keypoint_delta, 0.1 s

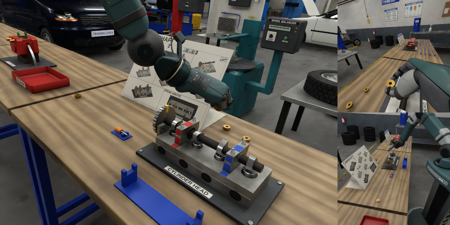R 144 247 549, 43 72 54, 78 0 -63, 10, tips 16 29 124, 16 63 125, 7 44 63. Base. Camera 1279, 3 45 89, 100 -7 0

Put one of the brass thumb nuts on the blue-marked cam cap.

R531510462517500487500500498t501515496i502485495m500500500 B500500500
